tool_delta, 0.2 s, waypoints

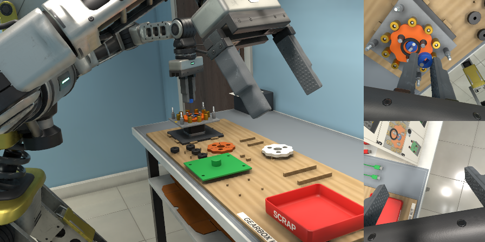R 108 89 404, 41 83 -38, -68 0 -73, 110. L 2 239 1117, 0 100 -1, -62 -1 -78, 19. Base. Camera 378, -2 27 96, 100 8 0

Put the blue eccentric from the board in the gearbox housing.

R500500500500500500500 L489476521501500500481
